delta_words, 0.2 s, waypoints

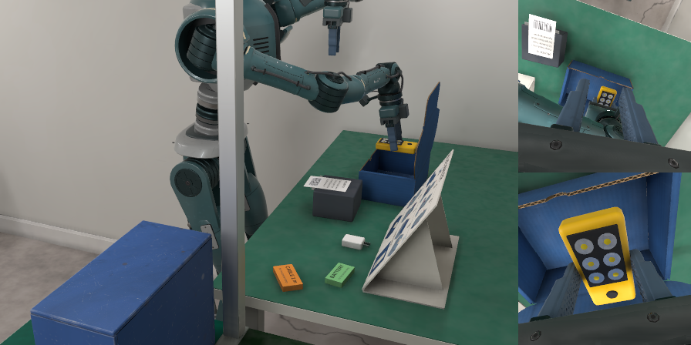R 403 624 1712, 20 98 -9, 40 0 92, 55. L 209 353 1728, 1 100 0, 29 0 96, 35. Base. Camera 753, 0 39 92, 100 0 0

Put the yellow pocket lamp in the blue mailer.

R right 6 down 22 near 2 tipaway 0 close 3 L near 1 tipaway 0 B500500500
